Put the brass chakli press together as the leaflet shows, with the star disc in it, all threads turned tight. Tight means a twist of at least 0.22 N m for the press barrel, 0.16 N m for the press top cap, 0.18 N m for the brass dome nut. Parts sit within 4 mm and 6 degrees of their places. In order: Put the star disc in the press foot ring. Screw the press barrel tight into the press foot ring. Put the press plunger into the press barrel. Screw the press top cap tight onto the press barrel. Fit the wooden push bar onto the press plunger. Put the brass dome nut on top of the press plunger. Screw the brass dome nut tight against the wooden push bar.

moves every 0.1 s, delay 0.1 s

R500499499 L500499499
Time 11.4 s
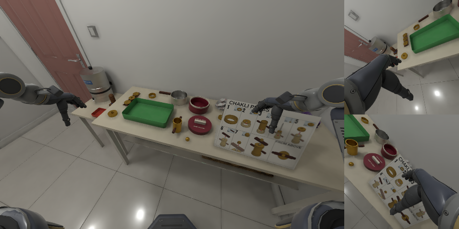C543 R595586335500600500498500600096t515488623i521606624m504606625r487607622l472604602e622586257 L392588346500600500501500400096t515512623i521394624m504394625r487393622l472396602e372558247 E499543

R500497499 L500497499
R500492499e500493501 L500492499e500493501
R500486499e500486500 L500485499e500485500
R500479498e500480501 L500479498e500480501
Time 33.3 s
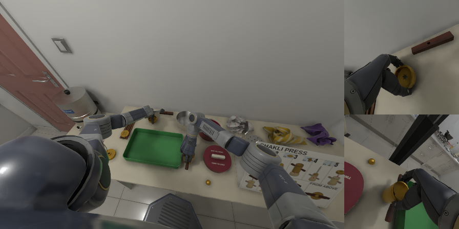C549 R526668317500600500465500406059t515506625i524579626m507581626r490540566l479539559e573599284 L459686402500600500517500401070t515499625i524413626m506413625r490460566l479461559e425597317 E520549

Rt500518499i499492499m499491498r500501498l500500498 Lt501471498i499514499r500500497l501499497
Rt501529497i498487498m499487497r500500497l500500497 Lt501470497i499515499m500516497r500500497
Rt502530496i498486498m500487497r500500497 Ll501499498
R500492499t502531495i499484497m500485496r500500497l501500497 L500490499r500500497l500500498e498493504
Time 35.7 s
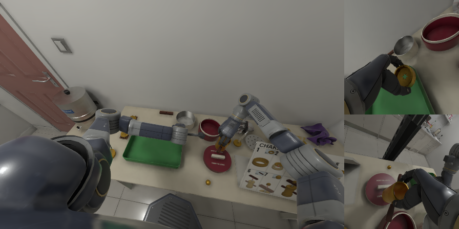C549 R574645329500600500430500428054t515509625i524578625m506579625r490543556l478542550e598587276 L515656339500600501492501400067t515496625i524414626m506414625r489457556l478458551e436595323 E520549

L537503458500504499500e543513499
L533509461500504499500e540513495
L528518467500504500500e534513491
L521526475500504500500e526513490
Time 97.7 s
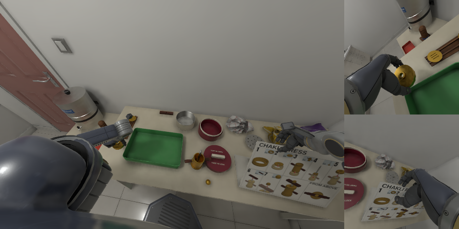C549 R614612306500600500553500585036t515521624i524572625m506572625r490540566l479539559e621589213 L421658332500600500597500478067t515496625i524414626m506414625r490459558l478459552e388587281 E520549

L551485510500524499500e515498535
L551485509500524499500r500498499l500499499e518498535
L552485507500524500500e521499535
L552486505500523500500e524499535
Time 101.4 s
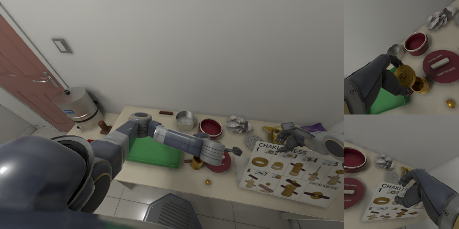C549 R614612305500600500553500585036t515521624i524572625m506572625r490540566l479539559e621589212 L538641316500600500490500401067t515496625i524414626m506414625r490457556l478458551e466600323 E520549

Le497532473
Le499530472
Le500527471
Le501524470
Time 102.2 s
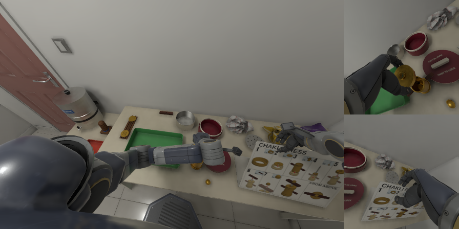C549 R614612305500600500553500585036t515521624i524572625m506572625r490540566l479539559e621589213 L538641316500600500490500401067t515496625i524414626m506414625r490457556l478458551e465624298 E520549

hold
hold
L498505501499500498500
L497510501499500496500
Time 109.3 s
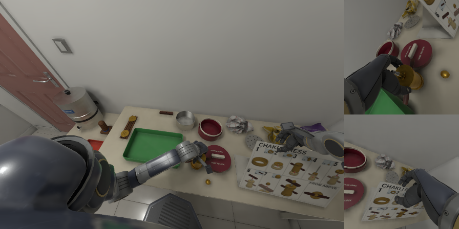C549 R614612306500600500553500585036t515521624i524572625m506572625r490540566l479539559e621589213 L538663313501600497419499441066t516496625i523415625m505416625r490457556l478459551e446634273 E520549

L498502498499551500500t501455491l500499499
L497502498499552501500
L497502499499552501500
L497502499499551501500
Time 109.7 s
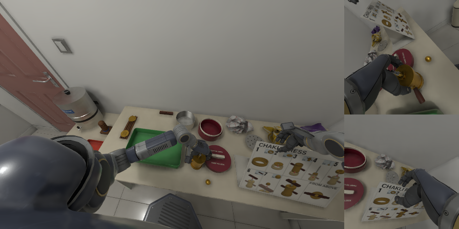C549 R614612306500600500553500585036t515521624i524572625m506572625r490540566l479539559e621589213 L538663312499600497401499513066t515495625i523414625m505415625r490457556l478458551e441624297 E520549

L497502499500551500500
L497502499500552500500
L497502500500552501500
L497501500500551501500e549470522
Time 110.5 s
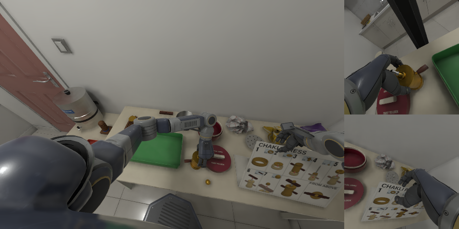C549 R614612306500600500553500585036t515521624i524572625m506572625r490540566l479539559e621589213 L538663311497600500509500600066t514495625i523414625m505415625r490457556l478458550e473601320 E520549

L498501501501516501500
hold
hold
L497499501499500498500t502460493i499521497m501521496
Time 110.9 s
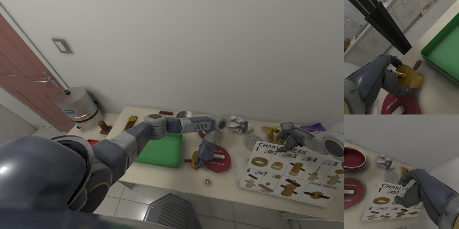C549 R614612306500600500553500585036t515521624i524572625m506572625r490540566l479539559e621589213 L538663312497600502541500591066t514495625i523414625m505415625r490457556l478458550e481598319 E520549

L497497501498499497500t501482499i500509500m501510499e493498504
L498497501499492498500t501500500i500499500m499500500
L499498500500483499500t501502500i499498500m499499500
L499498498501470499500t501502500i499497500m499498500
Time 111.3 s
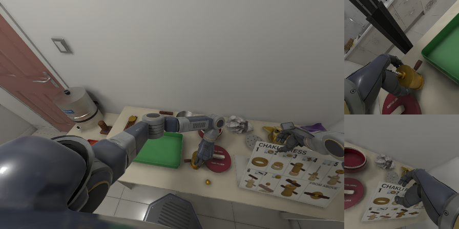C549 R614612305500600500553500585036t515521624i524572625m506572625r490540566l479539559e621589213 L537663312499600499536501593068t513496624i524413626m506414626r490457556l478458550e479598320 E520549

L499498498501458500500t500503500i500497500m500497500
L498499499500452500500t501506500i500492500m500491500r500501502l500501501e455521495
L498499499500451499500m501492500r500502506l501502505
L499500499500452500500t501502500i500496500r500501504l500502504
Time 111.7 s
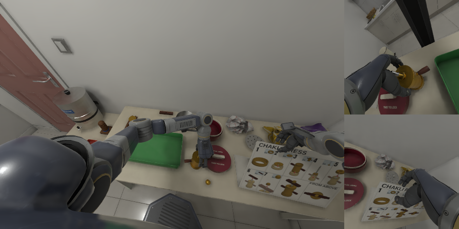C549 R614612305500600500553500585036t515521624i524572625m506572625r490540566l479539559e621589212 L538662311500600500480500598078t514501624i523408626m505409626r490457556l478458551e463606319 E520549

L499500499500452500500t501499500r500503504l501502505
L499499499500451500500r500502504l500500503e464524470
L499499499500451500500l500500503
L499500498500452500500l500500502
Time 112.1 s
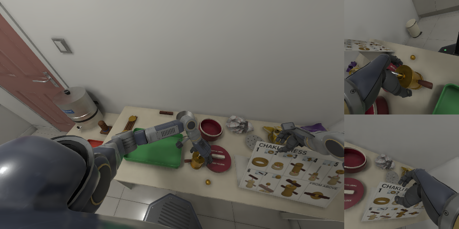C549 R614612305500600500553500585036t515521624i524572625m506572625r490540566l479539559e621589212 L538662312500600500419500559084t515503624i523404626m506404626r490460562l478461557e445617308 E520549

L499500498500452500500r500500502l501501502
L499499499500451500500
L499500500500451500500r500499501
L499500499501452500500r500499501
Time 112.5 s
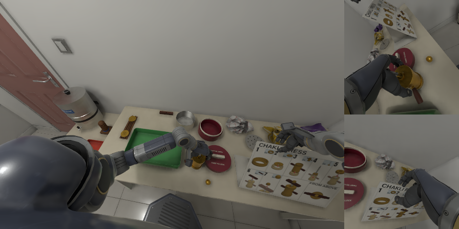C549 R614612305500600500553500585036t515521624i524572625m506572625r490540566l479539559e621589213 L538662311500600499401500489084t515503624i523404626m506404626r490461565l479461559e440628288 E520549

L499501499501452501500
L498502499500452502500
L497502499500453502500
L497502500500453501500
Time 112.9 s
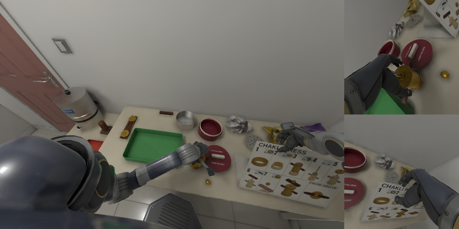C549 R614612306500600500553500585036t515521624i524572625m506572625r490540566l479539559e621589213 L538662312501600499433500425084t515503624i523404626m506404626r490460566l479461559e448634272 E520549

L499500500501454500500
L500498500501469500500
hold
hold
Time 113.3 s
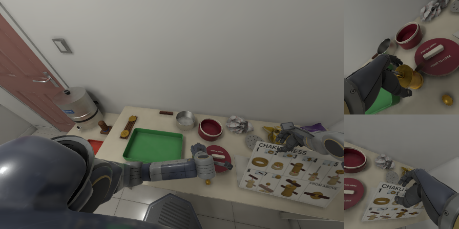C549 R614612306500600500553500585036t515521624i524572625m506572625r490540566l479539559e621589213 L538662312501600501488501401084t515503624i523404626m506404626r490460566l479461559e458631283 E520549

hold
hold
hold
L499501499
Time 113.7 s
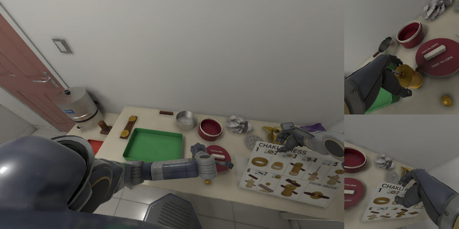C549 R614612306500600500553500585036t515521624i524572625m506572625r490540566l479539559e621589213 L538662312500600500490500401084t515503624i523404626m506404626r490460566l479461559e458631284 E520549

L499501499
hold
hold
Lt500495500i501504500m501504500
L499500500
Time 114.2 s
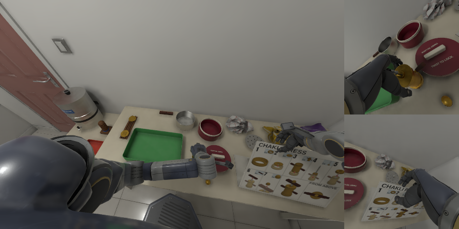C549 R614612306500600500553500585036t515521624i524572625m506572625r490540566l479539559e621589213 L538663312500600500490500401084t515503624i523404626m506404626r490460566l479461559e458631284 E520549

Lt500495500i500504500m500504500
Lt500495500i500504500m500504500
Lt500495500i500504500m500504500
Lt500495500i500499500m500500499
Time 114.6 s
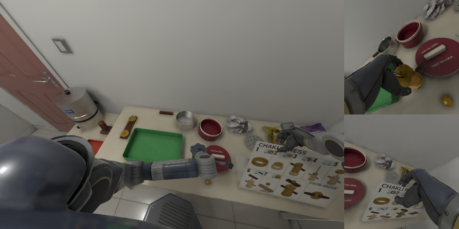C549 R614612306500600500553500585036t515521624i524572625m506572625r490540566l479539559e621589213 L538663312500600500490500401073t515496624i524409626m506408626r490460566l479461559e458631284 E520549

Lt500499500i499500500m500500499
Lt500485500i499508500m500507499r500500499l500500499
Lt502469496i499517500m500517498r500500497l500500498
Lt503457490i499523498m499523496l501500497
L498500499500503500500r500500497e497500503
L498502500500510500500t503456489i498524498m500524496r500500497l501500497
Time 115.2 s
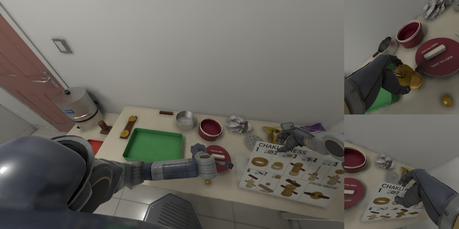C549 R614612306500600500553500585036t515521624i524572625m506572625r490540566l479539559e621589213 L538663312500600500490500401066t515492625i524411625m506410625r490460564l479461557e458631284 E520549

L498503500500522500500t503457489
L498503499500535500500i498523498m500523496r500500497l500500498
L498503499500543500500r499500497l500500498
L499503499500546500500e484504471
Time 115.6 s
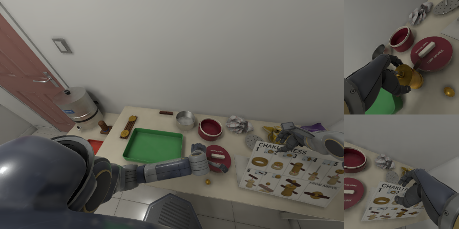C549 R614612306500600500553500585036t515521624i524572625m506572625r490540566l479539559e621589213 L538663312500600500459500409066t516492625i524412625m506411625r491460561l479461555e451633278 E520549

L500502500500547500500r500499498l500499498
L500503500500549500500
L500503500500549499500e480485548
L499503499500549500500t502455489r499499499l500499499
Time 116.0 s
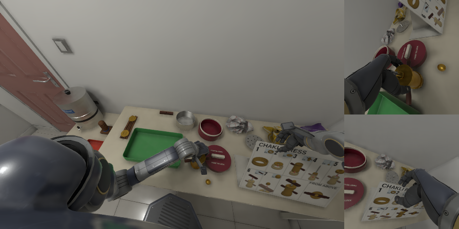C549 R614612306500600500553500585036t515521624i524572625m506572625r490540566l479539559e621589213 L538663312500600500410500457066t516493624i524412625m505411625r490459558l479460552e444633276 E520549

L499503499499549500500
L499503499499550500500
L499503500499549500500m501521496r500499499l500499499
L500503499499549500500
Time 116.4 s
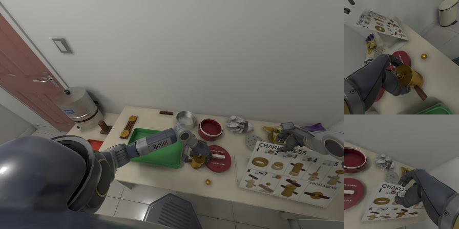C549 R614612306500600500553500585036t515521624i524572625m506572625r490540566l479539559e621589213 L538663312500600500404500529066t515493624i524413625m505412625r490459557l478459551e441622301 E520549

L500502499500549500500
L500502499500550500500
L500502499499550500500
L500502499499549500500
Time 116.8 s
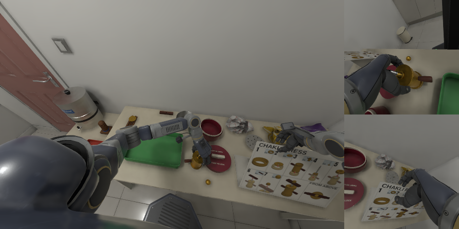C549 R614612306500600500553500585036t515521624i524572625m506572625r490540566l479539559e621589213 L538663312500600500448500586066t515493624i524413625m506411625r490458556l478458551e454610316 E520549

L500502498500549500500e550475510
L500502498500550500500
L500502498500544500500
L500502498500525500500
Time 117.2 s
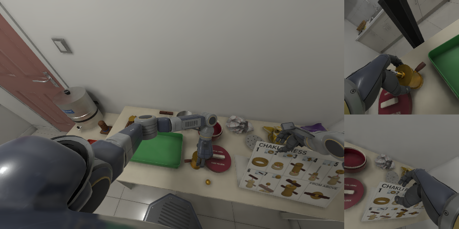C549 R614612305500600500553500585036t515521624i524572625m506572625r490540566l479539559e621589212 L538663312500600500519500598066t515493624i524413625m507411625r490458556l478458551e474600321 E520549

hold
hold
hold
L499500498t502470495i498514499m500514498r500499500
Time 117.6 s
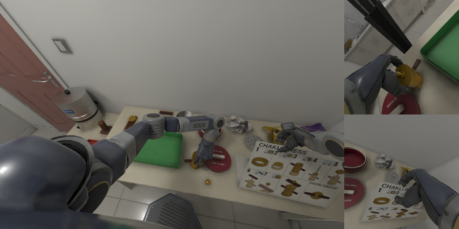C549 R614612305500600500553500585036t515521624i524572625m506572625r490540566l479539559e621589213 L538663312500600500540500592066t515493624i525413625m507411625r490458556l478458551e480598320 E520549

L499499498500499500500t500493500i500503500m500504500r500499500
L499498499499493500500t500501500i500499500m500499500r500501500
L499498500499483500500t500502500i500498500m500498500r500501500e488503503
L499499500500469500500t500502500i500497500m500497500
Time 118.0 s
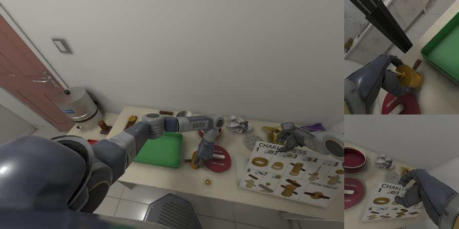C549 R614612305500600500553500585036t515521624i524572625m506572625r490540566l479539559e621589212 L537663312500600500536500593069t515495624i525411625m507410625r490458556l478458551e479598320 E520549

L499500500501458500500t500505500i500495500m500495500r500500501l500500501
L498500500500453500500t500510500i499490500m500491500r500500503l501503503e454522494
L498499499500451500500t500507500i499493500m500494500r500501504l501502505
L499499499500451500500t500502500i499499500m500499500r500501507l500501503
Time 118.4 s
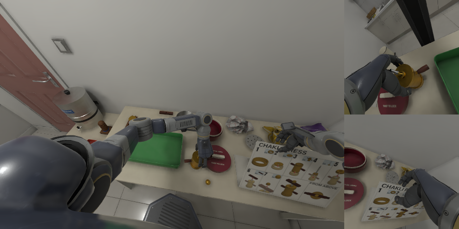C549 R614612305500600500553500585036t515521624i524572625m506572625r490540566l479539559e621589212 L538663313500600500479500598082t515501624i525404625m507404625r490458557l478459552e463605320 E520549

L499499499500452499500i499503500m500502500l500500505e459524476
L499500499500452500500r500501504
L499500499500451500500r500500502l501500504
L499500498500451500500r500500502
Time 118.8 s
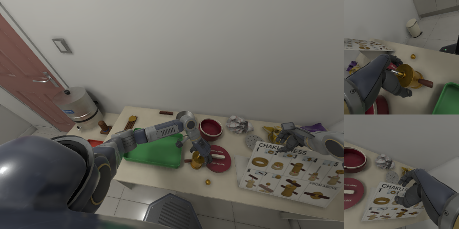C549 R614612305500600500553500585036t515521624i524572625m506572625r490540566l479539559e621589212 L538663313500600500419500558085t515503624i524404625m507403625r490460564l478461558e445616309 E520549

L499499498500452500500l500500501
L499499499500452500500
L499500500500451500500
L499501500501451501500
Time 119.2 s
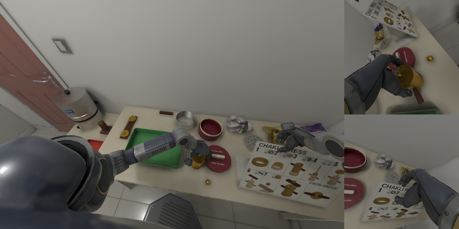C549 R614612305500600500553500585036t515521624i524572625m506572625r490540566l479539559e621589213 L538663312501600499401500489085t515503624i523404625m507403625r490460566l479461560e440628289 E520549

L499501499501452501500
L498501499500453501500
L497502499500453502500
L497502500500453502500
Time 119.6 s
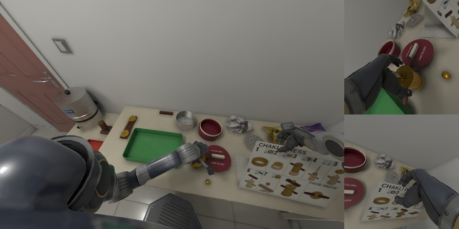C549 R614612306500600500553500585036t515521624i524572625m506572625r490540566l479539559e621589213 L538663313501600499434500425085t515503624i523404625m507403625r490460566l479461560e447634272 E520549

L499500501501454500500e532490539
L500499500501469500500
hold
hold
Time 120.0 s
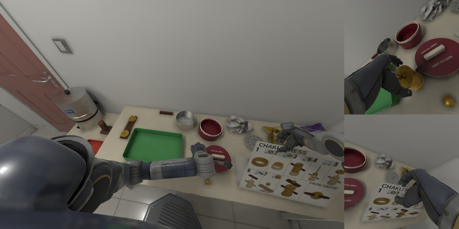C549 R614612306500600500553500585036t515521624i524572625m506572625r490540566l479539559e621589213 L538663313501600500489500401085t515503624i523404625m507403625r490460566l479461560e458631284 E520549

L498499499500500500500
hold
Lt500497500i500503500m500503500
Lt500495500i500505500m500505500
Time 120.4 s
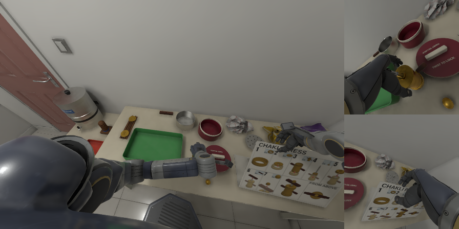C549 R614612306500600500553500585036t515521624i524572625m506572625r490540566l479539559e621589213 L538663313500600500491500400085t515503624i523404625m507403625r490460566l479461560e458631285 E520549

Lt500495500i500505500m500505500
Lt500495500i500505500m500505500
Lt499500500i500505500m500505500
Lt500501500i500505500m500505500
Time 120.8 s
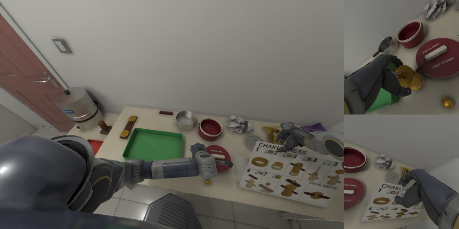C549 R614612306500600500553500585036t515521624i524572625m506572625r490540566l479539559e621589213 L538663313500600500491500400074t515498624i523410625m507409625r490460566l479461560e458631285 E520549

Li500505500m500505500
L499500499i501500500m499500500
Lt500484500i500506500m500506499r500500499l500500499
Lt502467497i499515499m500514497r500500497l501500497
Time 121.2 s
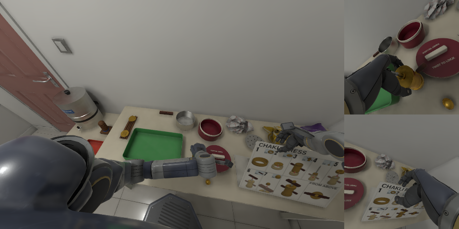C549 R614612306500600500553500585036t515521624i524572625m506572625r490540566l479539559e621589213 L538663313500600500491500400071t515500624i524414625m506413625r490460566l479461560e458631285 E520549

L499500499500501500500t503455492i498522497m500521495
L499501500500507500500i498522497r500500497l501499497
L498503500500516500500t503456491i498525497m499524495r500500497
L498504500500529500500t503455491i498524497r500500497l500500498
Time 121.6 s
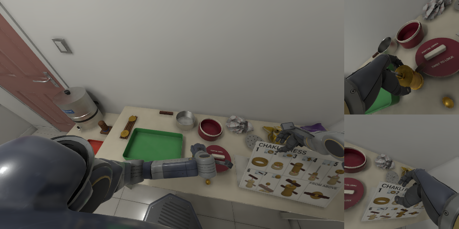C549 R614612306500600500553500585036t515521624i524572625m506572625r490540566l479539559e621589213 L538663313500600500486500401066t515495624i524415625m506414625r490460563l479460557e457631284 E520549

L498504499499540500500r500500497l500500498e474508469
L498503499500545500500e479506469
L498503499500546500500m500522495r500499497l500499498
L498503500500547500500
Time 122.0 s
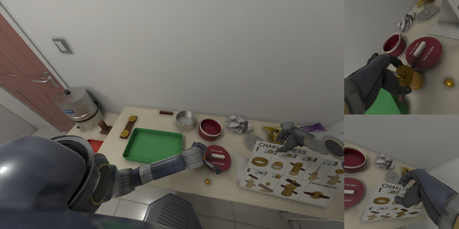C549 R614612306500600500553500585036t515521624i524572625m506572625r490540566l479539559e621589213 L538663313500600500437500422066t516495625i524415625m506415625r490460560l479460554e448634274 E520549

L498503500500549500500e480488537
L498503500500549500500t501455490r499499498l500499498
L497504500500549500500
L497504501500549500500
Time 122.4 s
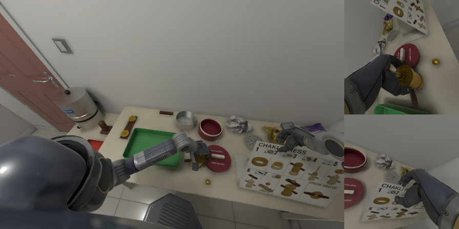C549 R614612306500600500553500585036t515521624i524572625m506572625r490540566l479539559e621589213 L538663313500600500401500483066t516496625i524415625m506415625r490459557l479459552e441629287 E520549

L497503501500549500500t501455491r500498499
L498503501499549500500
L498503502499549500500
L498503502500549500500
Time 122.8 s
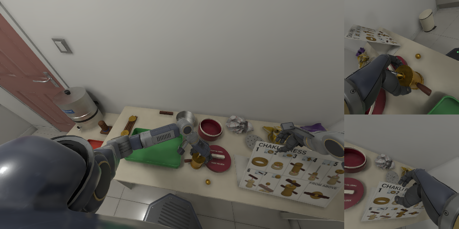C549 R614612306500600500553500585036t515521624i524572625m506572625r490540566l479539559e621590213 L538664312500600500415500553066t516495624i524415625m506415625r490457556l478458551e444617309 E520549

L498503502500549500500
L498503502500549500500
L499503502500549500500e549474513
L499503502500549500500t500456491
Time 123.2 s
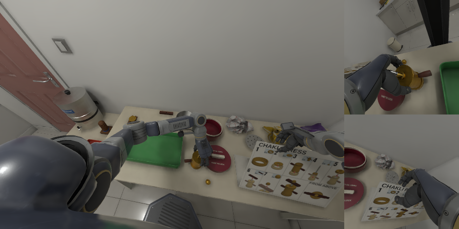C549 R614612306500600500553500585036t515521624i524572625m506572625r490540566l479539559e621589213 L538664312500600500473500596066t516495624i524415625m506414625r490457556l478458551e462607319 E520549

L499502502500548500500
L500502502500534500500
L500502502500515500500
hold
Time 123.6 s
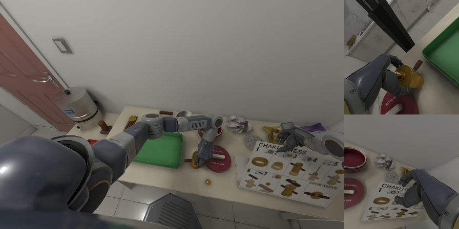C549 R614612306500600500553500585036t515521624i524572625m506572625r490540566l479539559e621589213 L538664313500600499537501593066t515495624i524415625m506414625r490457556l478458551e480598320 E520549

hold
L500500501t501460493i499522497m500521496
L500499501501499500500t500481499i499510500m500510499
L500499501501492500500t501500500i500499500m499500500
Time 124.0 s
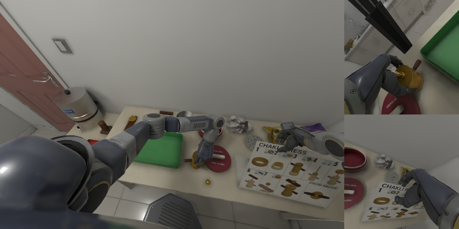C549 R614612306500600500553500585036t515521624i524572625m506572625r490540566l479539559e621589213 L538664313500600499540501592066t514495624i524415625m506414625r490457556l478458551e481598320 E520549

L500499501500483500500t501502500i499498500m500499500e487503503
L499499500500469499500t501503500i500498500m500498500
L499500500500457500500t500504500i500497500m500497500
L498500500500452500500t500508500i500492500m500491500r500501502l500501501e454521495
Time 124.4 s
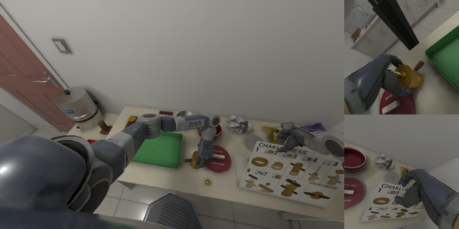C549 R614612305500600500553500585036t515521624i524572625m506572625r490540566l479539559e621589213 L538663312500600500515500599072t515498624i524411625m506411625r490457556l478458551e473600321 E520549

L498499500500452500500t500506500i499491500m500491500r500502506l501502505
L499499499500452500500t500502500i499495500m500496500r500501504l500501504
L499499499500451500500i499500500r500503504l500501503e458525477
L499499498500451500500t500498500i500502500r500502504l500500502
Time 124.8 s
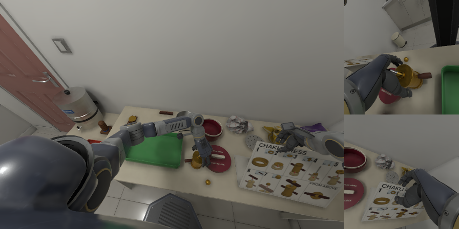C549 R614612305500600500553500585036t515521624i524572625m506572625r490540566l479539559e621589212 L538664313500600500445500583087t515505624i524402625m506402625r490458560l478460555e454610316 E520549

L499500498500452500500m500501500
L499500499500452500500l500500502
L499500499501452500500r500500502
L499499499501452500500l500500502
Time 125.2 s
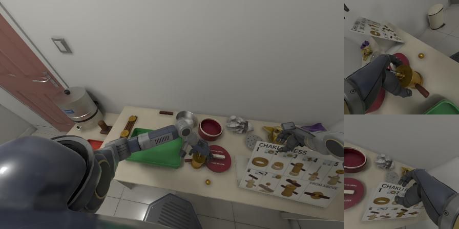C549 R614612305500600500553500585036t515521624i524572625m506572625r490540566l479539559e621589213 L538663313500600499403500525084t515503624i524404625m506404625r490460564l478460557e440621301 E520549

L499499499500451500500
L499500499500451500500r500499501l501500501
L499501500500451501500l501501501
L498502499500452502500
